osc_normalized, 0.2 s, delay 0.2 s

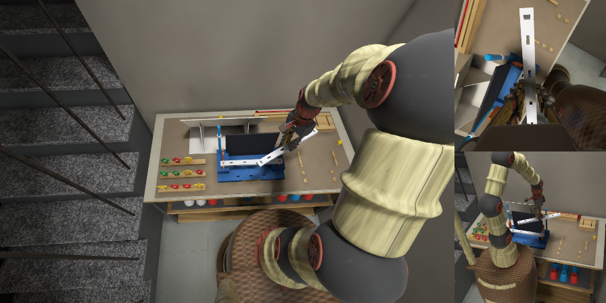R 432 -136 313, 0 -1 -100, -91 -41 1, 25. Base. Camera 40 181 1036, 48 -7 -88, -14 -99 0

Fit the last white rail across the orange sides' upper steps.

[0.132, 0.228, -0.037, -0.003, -0.005, -0.232, 0.67, 0.000, 0.000, 0.000]
